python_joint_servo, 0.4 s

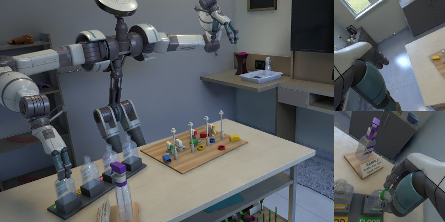R joints 113 87 -106 88 82 -43 16, 655 -715 156, -1 1 -100, 98 -18 -2, 28, tips 22 32 153, 34 80 155, 9 80 154. L joints 78 71 -21 128 77 -102 44, 544 365 468, 0 0 -100, -100 0 0, 119, tips 21 14 152, 30 -130 154, 6 -130 154. Torso joints 509. Base. Camera 1637 -1059 656, -72 63 -31, 68 73 -9
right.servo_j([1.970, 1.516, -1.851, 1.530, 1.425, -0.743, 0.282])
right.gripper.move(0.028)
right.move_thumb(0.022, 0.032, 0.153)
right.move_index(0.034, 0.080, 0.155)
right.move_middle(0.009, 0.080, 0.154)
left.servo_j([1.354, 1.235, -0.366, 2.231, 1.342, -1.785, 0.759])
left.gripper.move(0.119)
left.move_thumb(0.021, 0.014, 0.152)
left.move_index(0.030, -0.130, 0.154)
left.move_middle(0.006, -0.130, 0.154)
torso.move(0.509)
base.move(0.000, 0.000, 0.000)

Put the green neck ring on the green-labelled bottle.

right.servo_j([1.970, 1.516, -1.849, 1.528, 1.434, -0.744, 0.266])
right.gripper.move(0.031)
right.move_thumb(0.022, 0.031, 0.153)
right.move_index(0.034, 0.083, 0.155)
right.move_middle(0.009, 0.083, 0.155)
